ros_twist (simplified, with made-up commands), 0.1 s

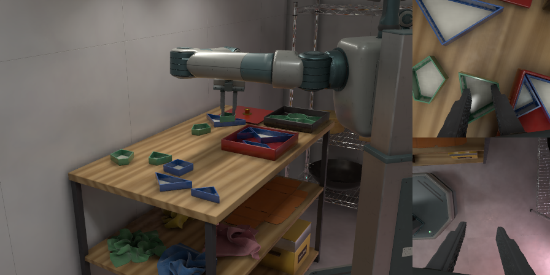R 421 -319 227, 0 0 -100, 55 -84 0, 52. L 574 373 91, 10 0 -99, -36 -93 -4, 35. Base. Camera -1235 878 637, 92 -21 -33, -22 -97 -1

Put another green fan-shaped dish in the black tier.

right_twist: {linear: {x: 0.000, y: 0.000, z: 0.000}, angular: {x: 0.00, y: 0.00, z: 0.00}}
right_gripper: {position: 0.052}
left_twist: {linear: {x: 0.102, y: -0.227, z: -0.001}, angular: {x: 0.00, y: -0.01, z: -0.38}}
left_gripper: {position: 0.043}
cmd_vel: {linear: {x: 0.000, y: 0.000}, angular: {z: 0.00}}
